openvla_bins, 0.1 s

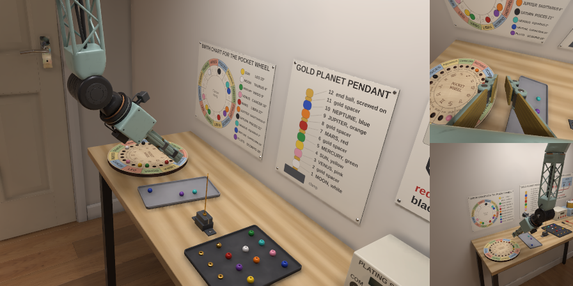R -131 31 1099, 50 48 72, 63 37 -68, 23. Base. Camera 564, 8 -91 -41

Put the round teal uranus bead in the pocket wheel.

138 137 115 128 133 131 33 128 128 128
